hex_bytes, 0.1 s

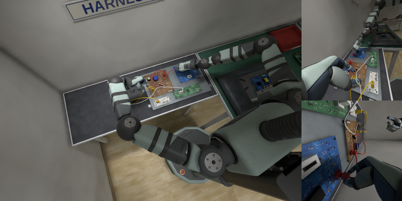R 210 933 597, -24 78 58, -94 -5 -33, 7, tips 10 25 105, 13 50 106, 5 38 53, -8 37 47. L -21 796 370, 55 80 -26, -44 1 -90, 12, tips 13 -22 104, 12 -57 105, 5 -37 62, -8 -34 55. Base. Camera 985, 1 94 35, 100 -1 0

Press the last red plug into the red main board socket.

8047F97F6800800800FFF800800800800800800800800800800800800800800800800800800D91800800800800800800800800800800800800800800800
